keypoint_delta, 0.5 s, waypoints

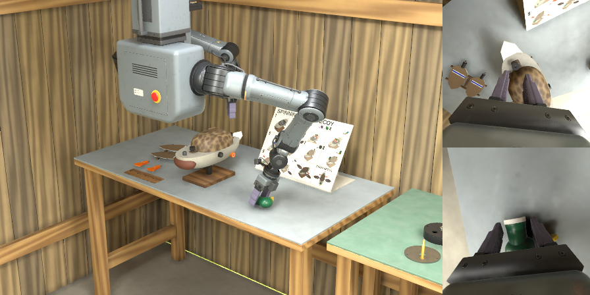R 134 1118 2497, -38 92 12, 64 17 75, 59. L 36 878 2907, 0 100 0, 20 0 -98, 31. Base. Camera 1941, 0 34 94, 100 1 0

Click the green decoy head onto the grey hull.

R500502501517505520481496478 L500500500 B500500500
